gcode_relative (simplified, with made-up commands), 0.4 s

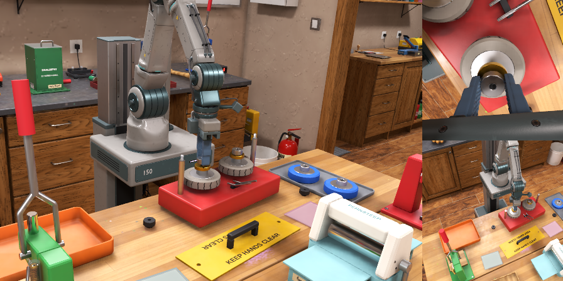R 440 -60 146, 1 1 -100, 94 -33 1, 30. Base. Camera 1318 -789 599, -72 61 -33, 63 77 7

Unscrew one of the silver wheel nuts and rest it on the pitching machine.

G91 G1 X0.1 Y-0.4 Z0.6 A-0.4 B0.4 C35.1 S0.8
